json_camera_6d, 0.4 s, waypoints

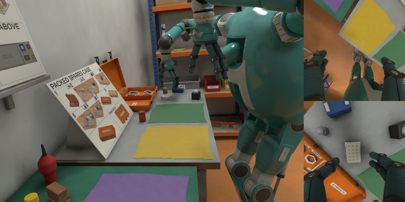R 92 -87 1323, 9 95 30, 72 14 -68, 72, tips 0 -45 146, 12 44 146, -12 44 146. L 167 -91 738, 10 95 30, -45 -23 87, 126, tips 0 75 145, 12 -74 147, -12 -74 147. Base. Camera 400, -9 -95 -30
{"right": {"position": [0.092, -0.087, 1.323], "rotation": [0.684, -0.279, 0.674, 0.723, 0.143, -0.675], "gripper": 0.072, "thumb": [0.000, -0.045, 0.146], "index": [0.012, 0.044, 0.146], "middle": [-0.012, 0.044, 0.146]}, "left": {"position": [0.167, -0.091, 0.738], "rotation": [-0.890, 0.219, -0.400, -0.446, -0.230, 0.865], "gripper": 0.126, "thumb": [0.000, 0.075, 0.145], "index": [0.012, -0.074, 0.147], "middle": [-0.012, -0.074, 0.147]}, "base": [0.000, 0.000, 0.000]}

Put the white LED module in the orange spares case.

{"right": {"position": [0.090, -0.087, 1.326], "rotation": [0.682, -0.279, 0.676, 0.726, 0.146, -0.672], "gripper": 0.074, "thumb": [0.000, -0.046, 0.146], "index": [0.012, 0.045, 0.146], "middle": [-0.012, 0.045, 0.146]}, "left": {"position": [0.167, -0.091, 0.738], "rotation": [-0.890, 0.219, -0.400, -0.446, -0.230, 0.865], "gripper": 0.126, "thumb": [0.000, 0.075, 0.145], "index": [0.012, -0.074, 0.147], "middle": [-0.012, -0.074, 0.147]}, "base": [0.000, 0.000, 0.000]}
